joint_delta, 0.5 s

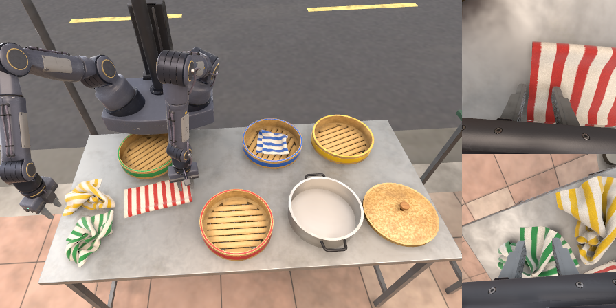R joints 14 45 -4 85 -24 47 -74, 520 -339 880, -1 0 -100, -96 28 1, 36. L joints -23 65 -17 114 -22 8 46, 381 100 762, 0 -2 -100, 16 -99 2, 36. Torso joints 565. Base. Camera 1113 254 1796, -65 3 -76, 7 100 -2

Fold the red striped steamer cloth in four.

L501513498495501491501500 B500500500
